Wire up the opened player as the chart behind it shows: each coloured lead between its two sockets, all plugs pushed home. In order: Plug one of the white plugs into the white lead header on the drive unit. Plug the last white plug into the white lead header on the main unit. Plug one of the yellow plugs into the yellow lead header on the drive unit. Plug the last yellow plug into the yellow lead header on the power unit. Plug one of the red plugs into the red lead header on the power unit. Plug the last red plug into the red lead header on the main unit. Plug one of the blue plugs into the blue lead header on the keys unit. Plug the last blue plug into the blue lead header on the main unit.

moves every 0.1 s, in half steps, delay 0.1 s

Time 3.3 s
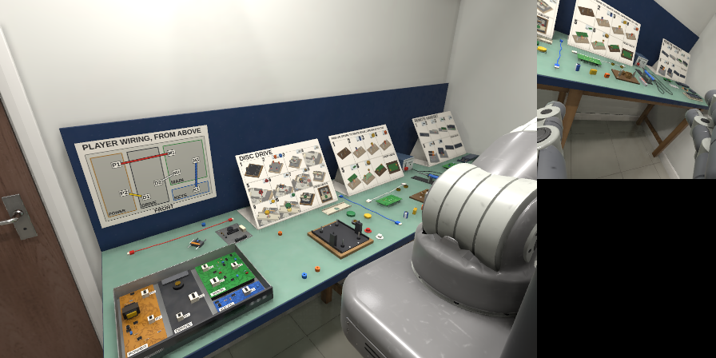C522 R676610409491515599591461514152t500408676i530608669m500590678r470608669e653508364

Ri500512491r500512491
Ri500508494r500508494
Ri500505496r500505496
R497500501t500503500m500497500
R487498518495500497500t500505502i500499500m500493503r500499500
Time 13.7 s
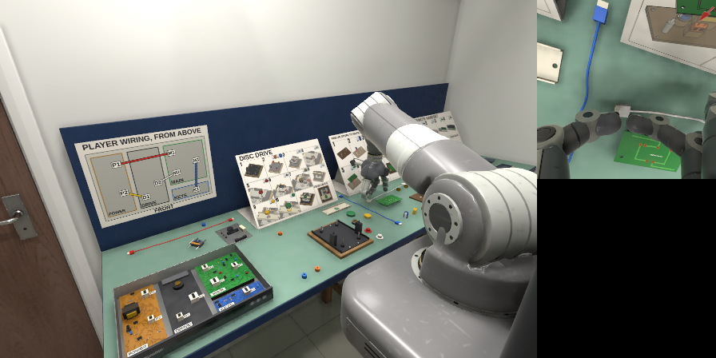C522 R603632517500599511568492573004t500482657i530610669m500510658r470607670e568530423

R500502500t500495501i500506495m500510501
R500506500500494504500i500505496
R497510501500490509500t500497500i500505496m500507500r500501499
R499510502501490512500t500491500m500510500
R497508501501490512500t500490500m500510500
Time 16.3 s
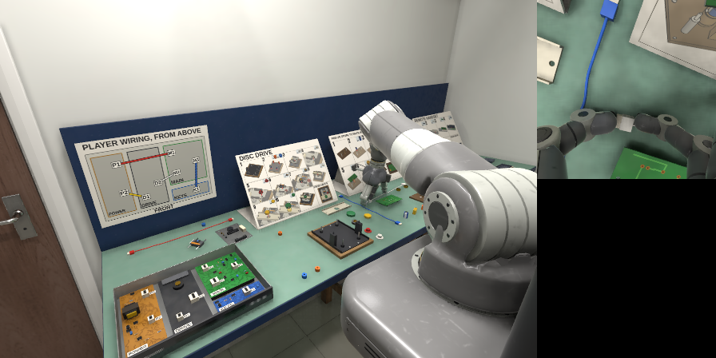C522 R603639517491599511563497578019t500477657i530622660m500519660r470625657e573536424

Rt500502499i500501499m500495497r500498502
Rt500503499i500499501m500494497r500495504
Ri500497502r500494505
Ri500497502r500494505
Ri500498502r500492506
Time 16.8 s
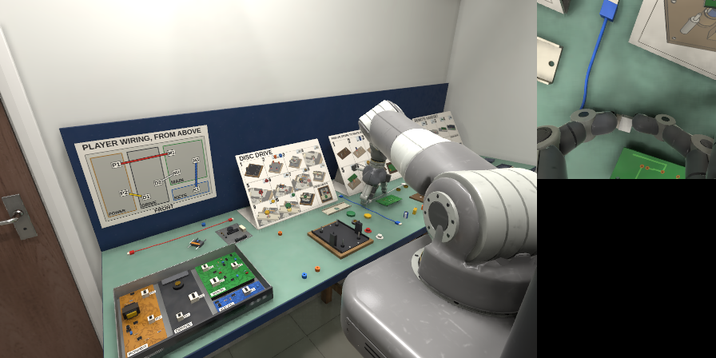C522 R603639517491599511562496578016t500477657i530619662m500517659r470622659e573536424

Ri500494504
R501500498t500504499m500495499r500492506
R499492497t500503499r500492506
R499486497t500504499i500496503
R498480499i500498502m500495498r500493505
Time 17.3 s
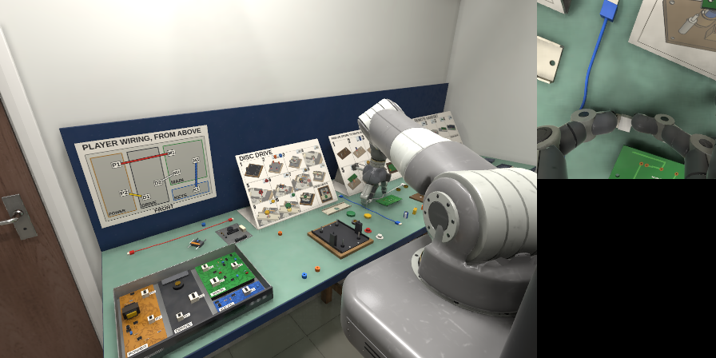C522 R603638517492599512562496578015t500477658i530612667m500516660r470616664e573535424

R500478500
R502476501
R500480500i500500499
hold
hold
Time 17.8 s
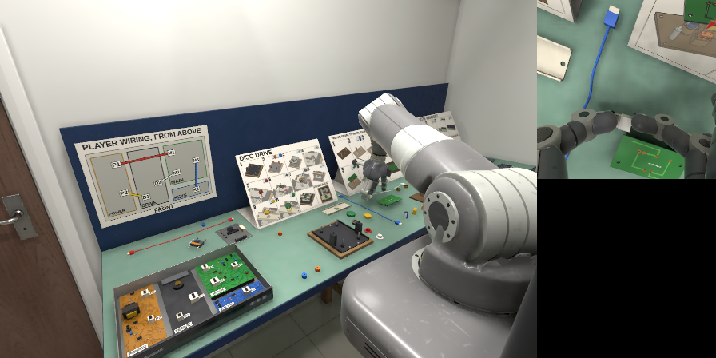C522 R603633517491599511563496578015t500477659i530610668m500516660r470611668e573532423

hold
hold
hold
hold
hold
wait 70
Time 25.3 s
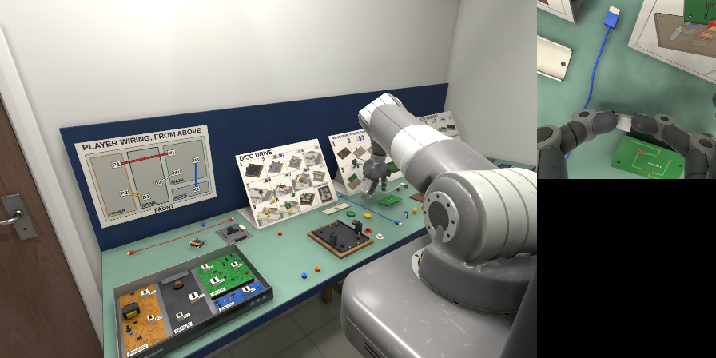C522 R603633517491599511563497578015t500477659i530611667m500516660r470611668e573532423

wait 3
R503472504
R506444510503500499500
R513422515509500496500
R518418518517500493500
R523414521525500490500
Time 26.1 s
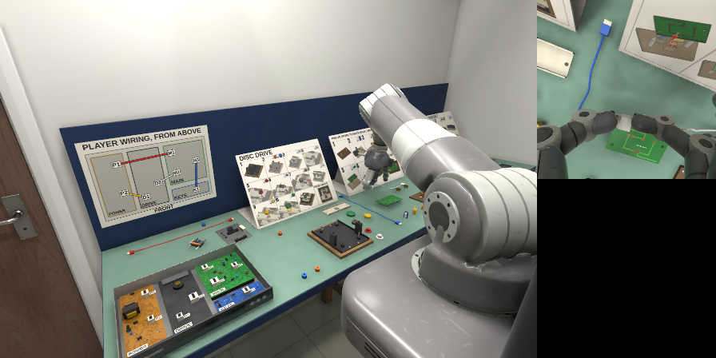C522 R605620520494598516562491578015t500477659i530611667m500516660r470611668e572526422

R527412522531500487500e468420470
R526412524533498483500e467424468
R527414522533498483500e477428466
R528414521531498487500e488434467
R527416518528498489500
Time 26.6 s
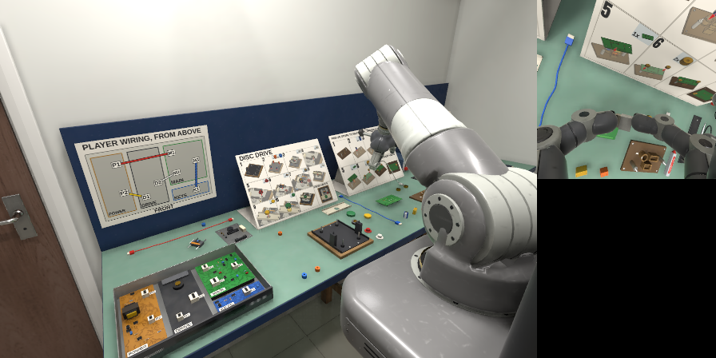C522 R612596527505589544558461571015t500477659i530611667m500516660r470611668e566505414

R524416519525498490500
R522418518524498492500
R523418516524498492500
R521418513522496491500
R511416505521492490500
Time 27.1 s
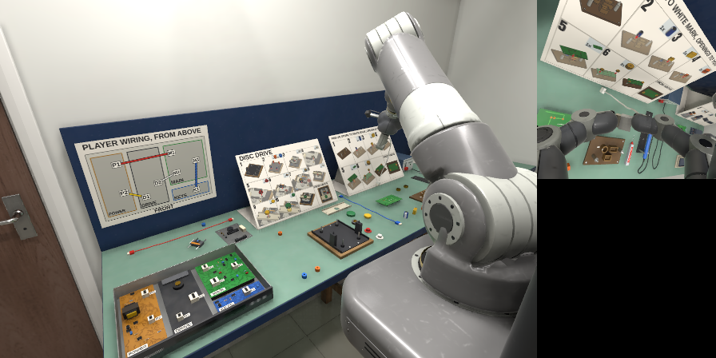C522 R619573532511576564552441561015t500477659i530611667m500516660r470611668e567491406

R501416494519490489500
R482418473514486485500
R460424455511480479500
R444432443505476476500
R436442436500476478500
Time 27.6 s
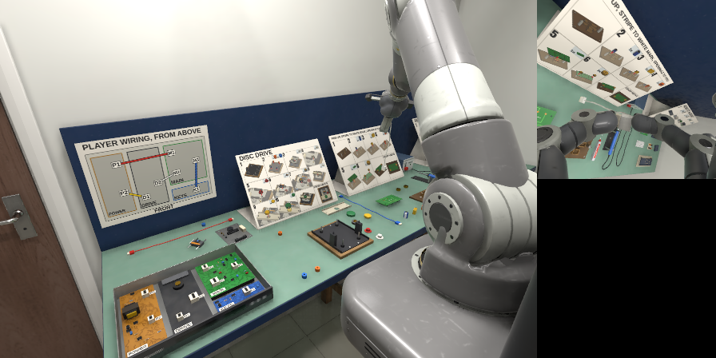C522 R614550526511564576533425558015t500477659i530611667m500516660r470611668e570474390

R429456433499474479500
R416468431496472480500
R409480427494472481500e481464421
R401492426492470485500e484470425
R398498427493470487500
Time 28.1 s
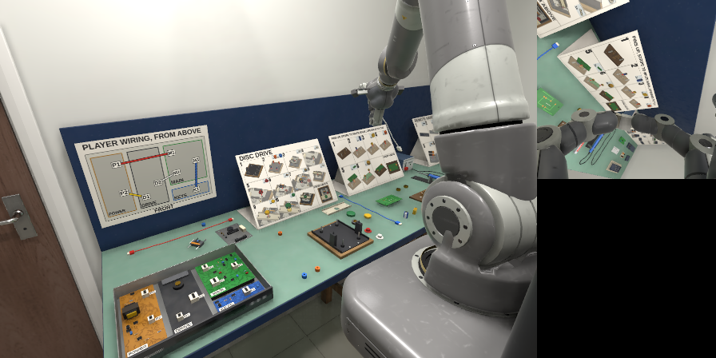C522 R592540507504563577502423563015t500477659i530611667m500516660r470611668e567460367

R398500427493470487500
R398500427493468487500
R396500426495468488500
R399500425496468489500
R398500427497468487500
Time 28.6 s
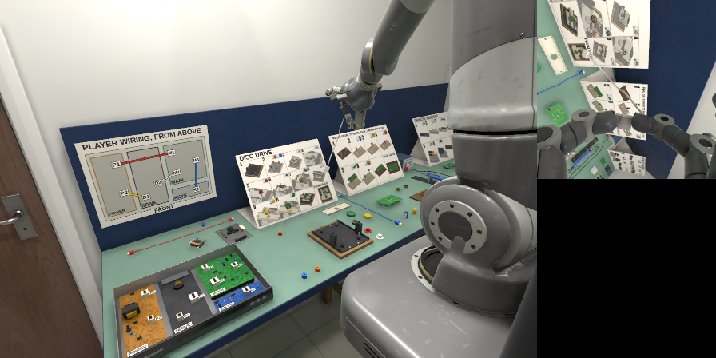C522 R563540486490566574473426562015t500477659i530611667m500516660r470611668e568453346

R395500427497468487500
R396502426499468488500
R397500424501468489500
R399500425501468489500
R399502425499468488500
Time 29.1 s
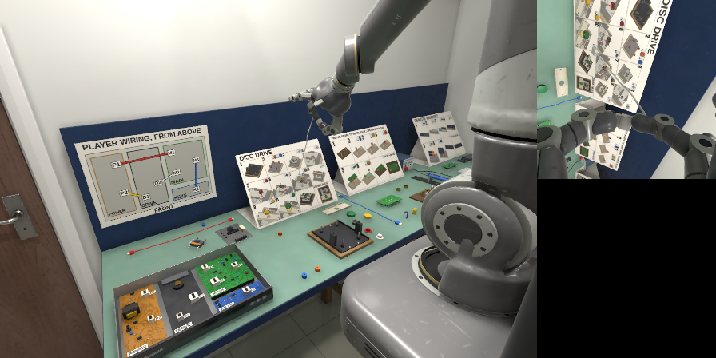C522 R534539465475567570447430549015t500477659i530611667m500516660r470611668e574451331

R400502423497470487500
R403504422496470487500
R407506422495470484500
R410508421493470483500
R412508420492470485500
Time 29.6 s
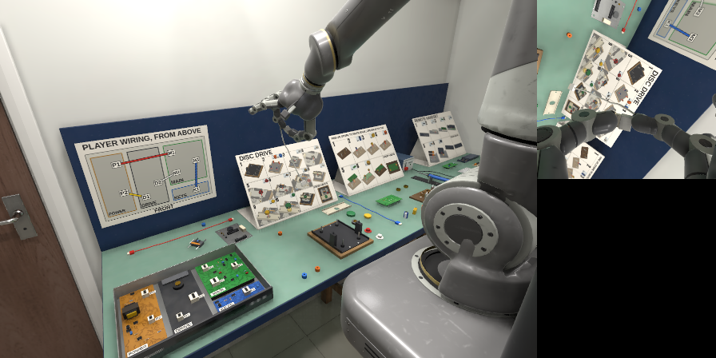C522 R508541444467573560426440531015t500477659i530611667m500516660r470611668e576451324

R415510419489470486500
R416512418488470483500t500505498i500499501m500494498
R415512419486468484500t500505497i500497502m500493497r500497501
R415512419485468486500t500506497i500496503r500495503
R415512419487466487500i500494504m500491496r500494503
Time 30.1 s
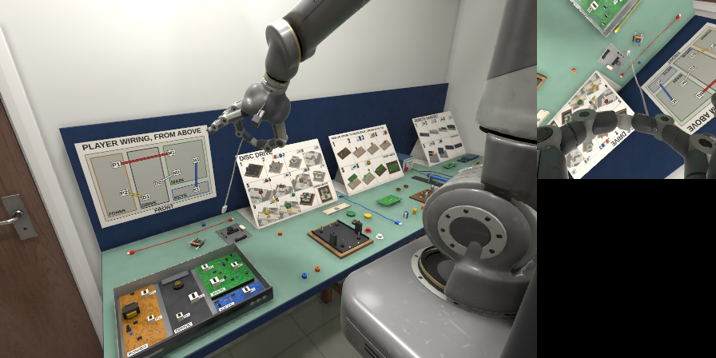C522 R484544421464583542411455513015t500477659i530609668m500516660r470608669e575451325

R416512418487466489500t500507497i500494504r500494504
R416512418487466491500t500507496i500493504m500490495r500494504
R415512419487466491500t500508496i500493503r500494504
R417514420487466494500i500494503m500489495r500494503
R417514420489464495500
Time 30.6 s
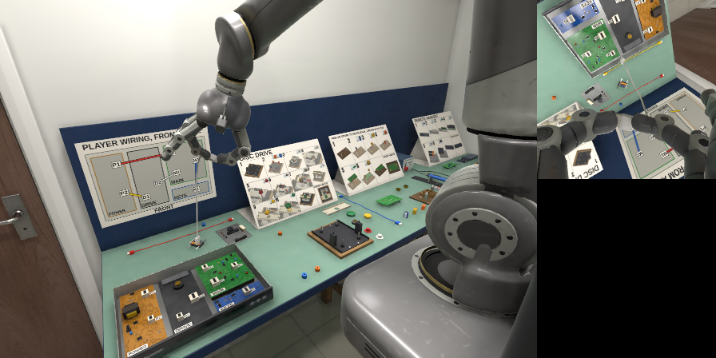C522 R461547397463591521407465487015t500478659i530599674m500516660r470600674e566452332

R423512426488466496500i500497502
R430510434489472499500i500497501r500498501
R449508450491478500500
R466504465493484501500
R483502485
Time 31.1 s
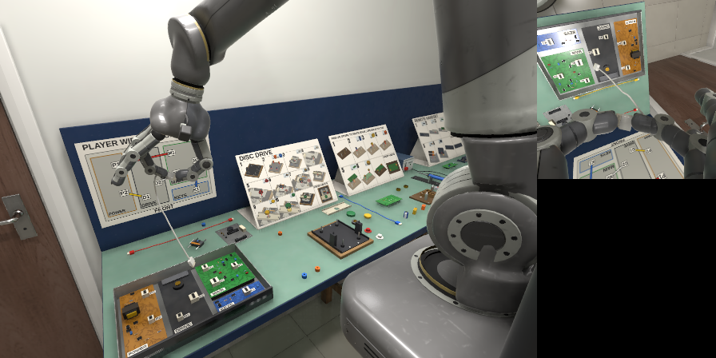C522 R443550379463593503412466466015t500478659i530594676m500516660r470596676e555454338

R495500497
hold
hold
hold
hold
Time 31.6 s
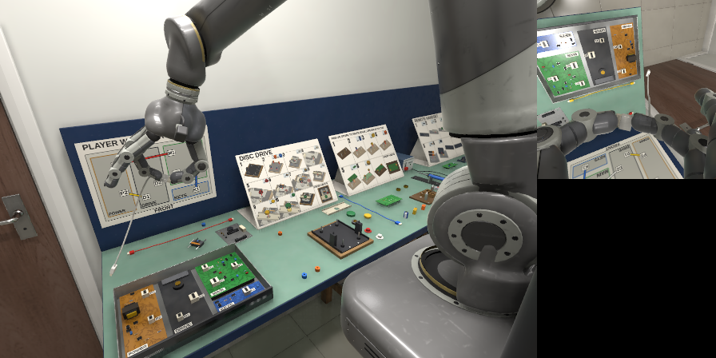C522 R442550378462593501413465465015t500478659i530594676m500516660r470595676e553454339

hold
hold
hold
hold
hold
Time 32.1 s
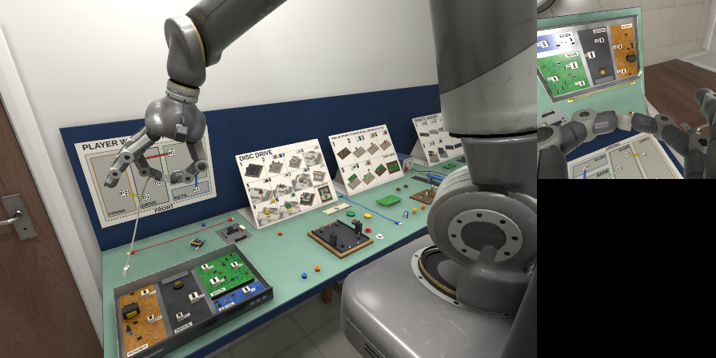C522 R442550378462593501413465465015t500478659i530594676m500516660r470595676e553454339

hold
hold
hold
hold
hold
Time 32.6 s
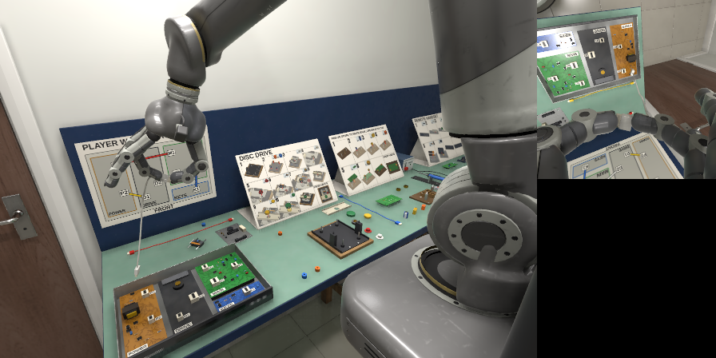C522 R442550378462593501413465465015t500478659i530594676m500516660r470595676e553454339

hold
hold
hold
hold
hold
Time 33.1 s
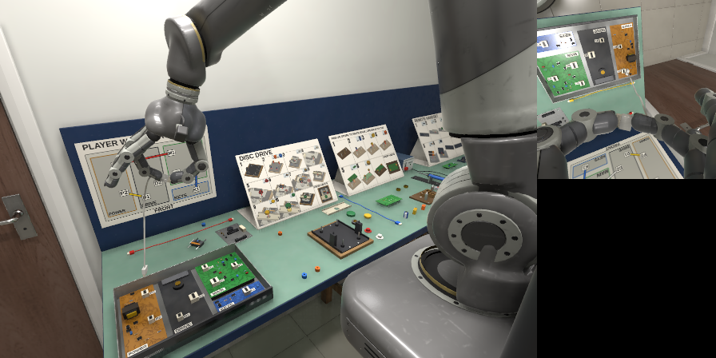C522 R442550378462593501413465465015t500478659i530594676m500516660r470595676e553454339

hold
hold
hold
hold
hold
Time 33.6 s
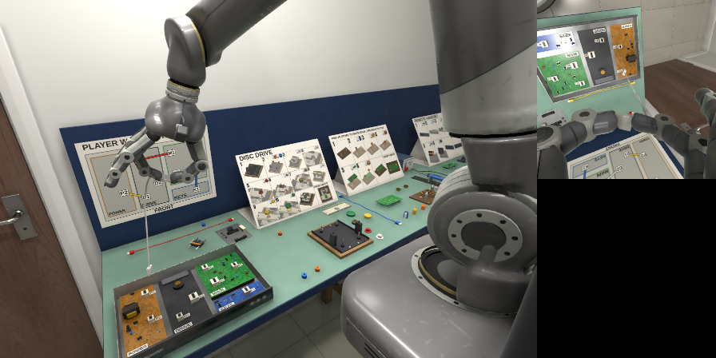C522 R442550378462593501413465465015t500478659i530594676m500516660r470595676e553454339

hold
hold
hold
hold
hold
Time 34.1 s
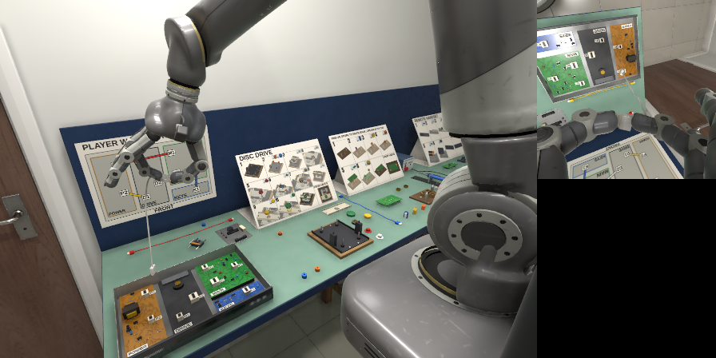C522 R442550378462593501413465465015t500478659i530594676m500516660r470595676e553454339

hold
hold
hold
hold
hold
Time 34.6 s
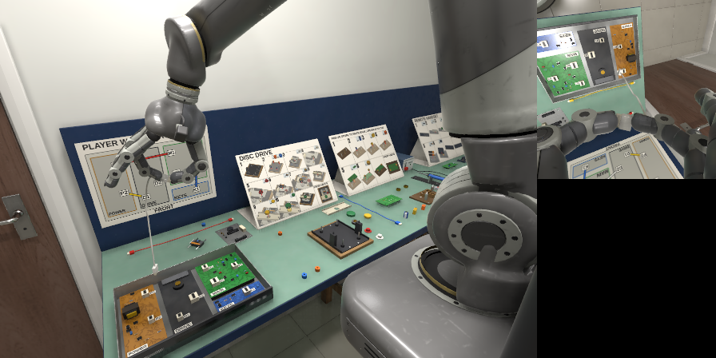C522 R442550378462593501413465465015t500478659i530594676m500516660r470595676e553454339

hold
hold
hold
hold
hold
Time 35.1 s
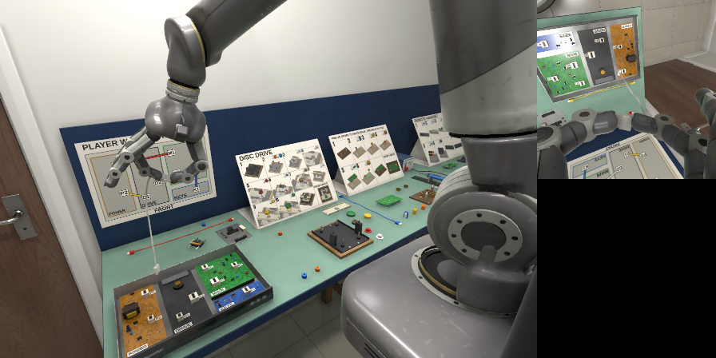C522 R442550378462593501413465465015t500478659i530594676m500516660r470595676e553454339

hold
hold
hold
hold
hold
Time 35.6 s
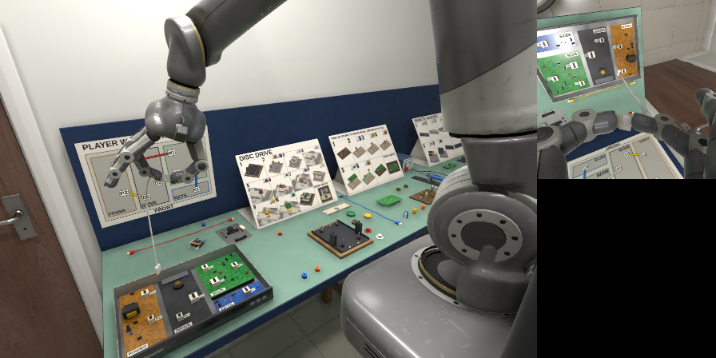C522 R442550378462593501413465465015t500478659i530594676m500516660r470595676e553454339

R503504499
R506522496
R511540492
R515554487
R517558488
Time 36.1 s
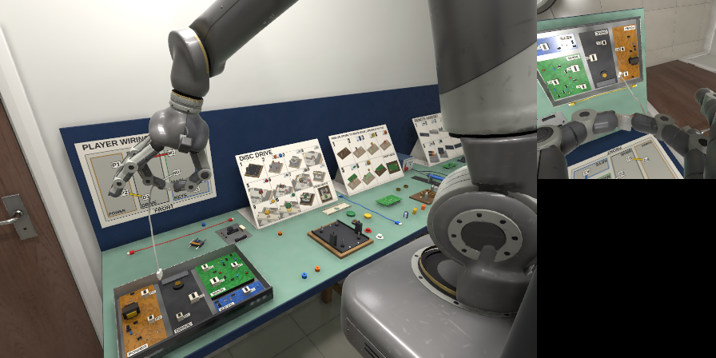C522 R443556377462593501413465465015t500478659i530594676m500516660r470595676e553454339

R518558491
R520558492
R520558496498498499500
R523558503
R534556508496500500500
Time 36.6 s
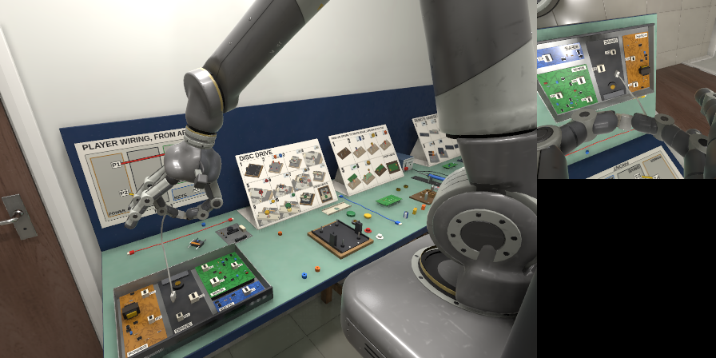C522 R449573375463593500413465464015t500478659i530594676m500516660r470595676e551455341

R547556510496500500500
R560556514496498500500
R571556520494498499500
R576558522495498497500
R577558521495498497500
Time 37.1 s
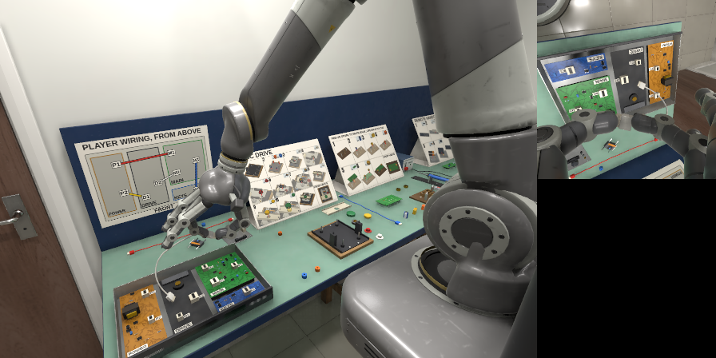C522 R464589379463593496413464465015t500478659i530594676m500516660r470595676e551456346

R578558519494498499500
R580556520494498499500
R579556522
R577558521496498498500e507514548
R577558521495498497500e510518556
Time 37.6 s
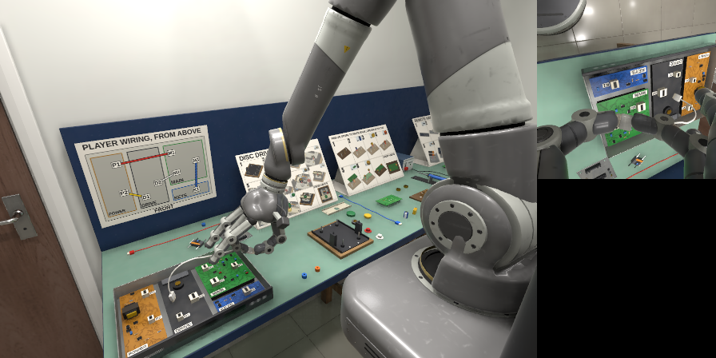C522 R485605384464593491414463465015t500478659i530594676m500516660r470595676e554458357

R575558520495498497500e515522564
R563556516496498500500e516526566
R550556512e516530566
R534556508498500499500e516534566
R522554504e517538564
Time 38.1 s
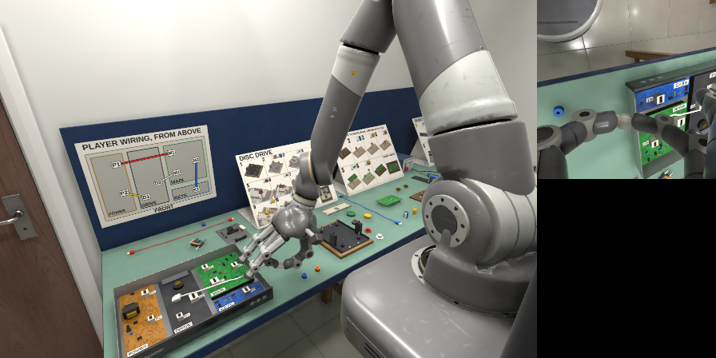C522 R503621389465593486414462465015t500478659i530594676m500516660r470595676e558464374

R513544502e513534554
R506530501e510526538
R502514501e506512519
R500504500e502504505
Rt500504497i500508496m500495496r500507496
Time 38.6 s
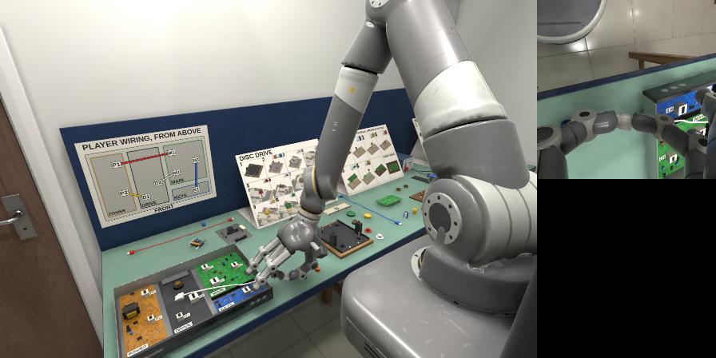C522 R505629389465593486414462466015t500478659i530594676m500516660r470595676e561472387

Rt500497500i500520489m500505499r500517491
Rt500492499i500524486m500512500r500521487
Rt500491500i500520487m500513501r500518488
Ri500512490r500513490
Rt500497500m500504500r500509492
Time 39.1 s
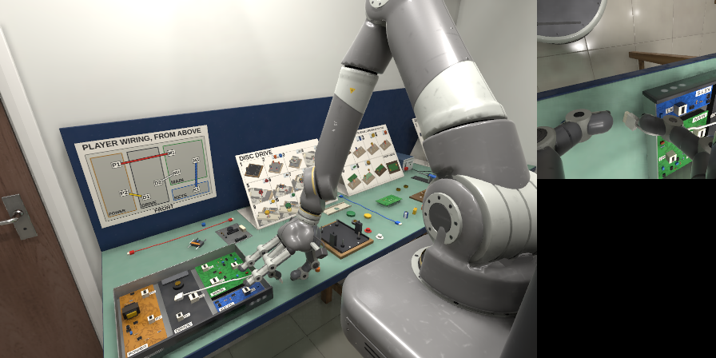C522 R505629389465593486414462466033t500471658i530621660m500527660r470618663e561472387

Ri500504496m500501500
hold
Ri500505496
R500496500i500505496
R500480500
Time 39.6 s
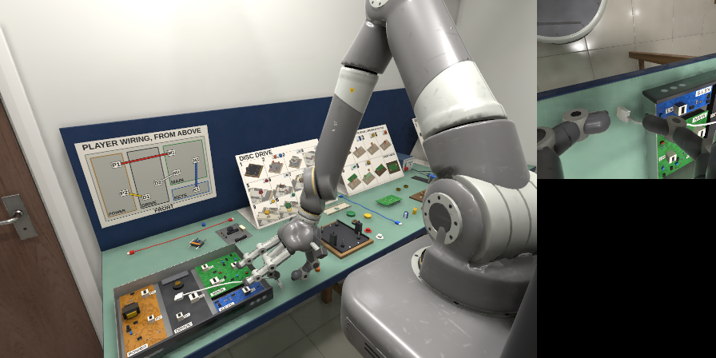C522 R505629389465593486414462466037t500469658i530623659m500529660r470625657e561472387

R500462500i500501499
R500456500i500501499
R501462498
R500480500
hold
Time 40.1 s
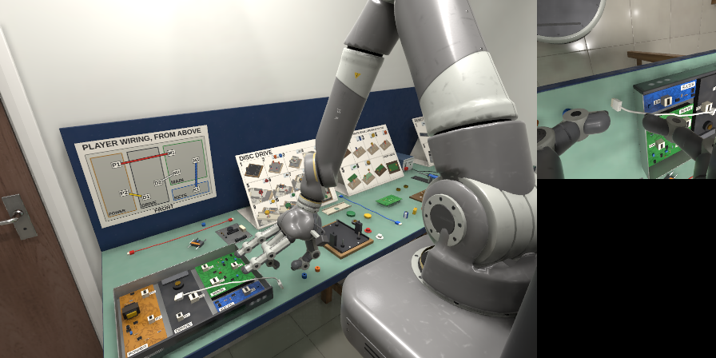C522 R505620389465593486414462466037t500469658i530623658m500529660r470625656e560465376

R499500502
hold
hold
Rt500493507m500507507
Rt500475518m500526517
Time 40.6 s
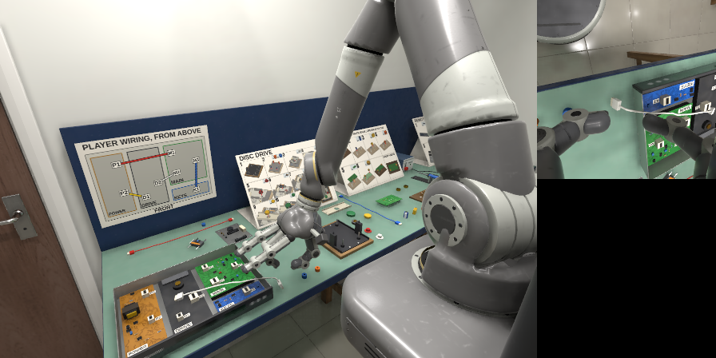C522 R505620389465593486414462466037t500469658i530623658m500529661r470625656e560465375

Rt500453519m500547518
Rt500451511m500551509
hold
Rt500484498
Rt500491497m500504499
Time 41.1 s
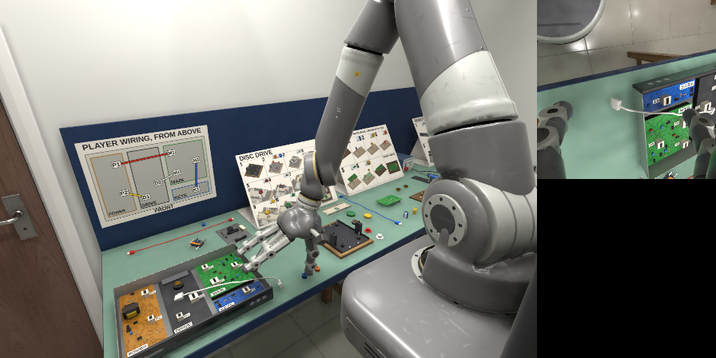C522 R505620389465593486414462466151t500414678i530623658m500588679r470625656e560465375

hold
R500498500501498498500t500501499m500496500
R500494500506488496500t500501500i500501499m500496501r500499501
R498488499513476493500t500505502i500498501m500491503r500496503
R496480498519462489500t500506499i500502498m500495499r500500501
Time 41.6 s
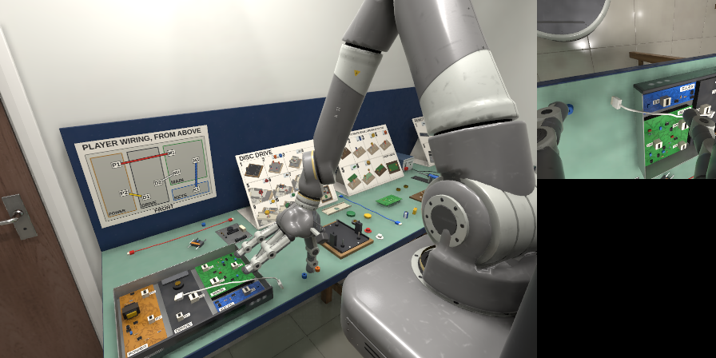C522 R505619389468594487416465459151t500411676i530623659m500586679r470624657e559464374

R494476499521450486500t500510499i500503497m500491498r500501499
R494474499520446483500t500509499m500493498
R496474500520446483500t500508499m500490499
R496474500518444482500t500507500m500488500
R496474500514444480500t500507500m500488500
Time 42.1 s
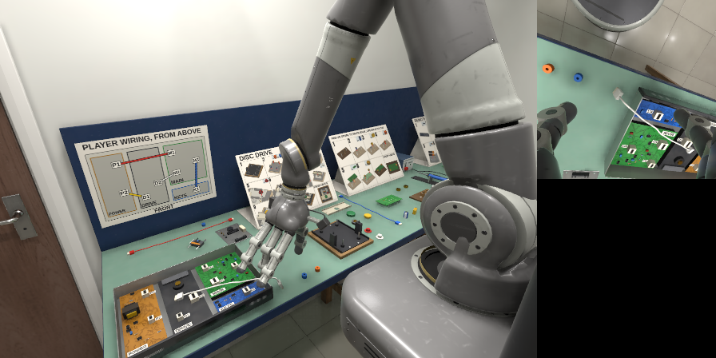C522 R504612389485599494443486419124t500424676i530621661m500571678r470624657e551459360

R493478501511444479500t500507500m500488500
R491482500509444478500t500507499m500488500
R488492501508444479500t500507499m500488500
R484502501506444479500t500508499m500488500
R481512502503444477500t500509500m500488500
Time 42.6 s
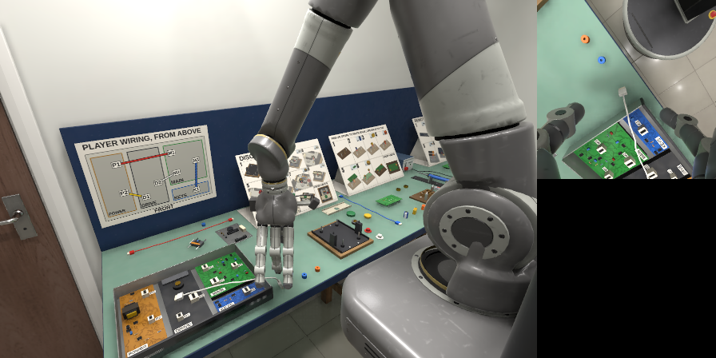C522 R502608389505600501493501400095t500434676i530621661m500553678r470624657e546459354

R480524504501448476500t500510500m500488500
R487552503500464482500t500510500m500488500
R495574502500480491500t500510500m500488500e432542529
R501570503500490496500t500509500m500488500
R504550502t500512500m500488500
